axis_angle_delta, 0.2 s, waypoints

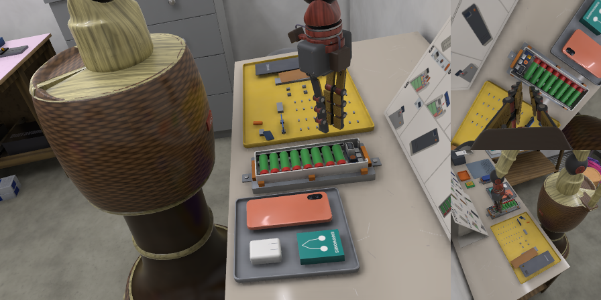R 478 -114 847, 0 -1 -100, -76 -64 0, 17. Camera 435 -822 1314, -20 79 -58, 98 11 -19

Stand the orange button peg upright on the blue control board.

position: -1.5 1.3 -0.1; rotation: 0.00 0.00 1.00 24.5; gripper: 1.7
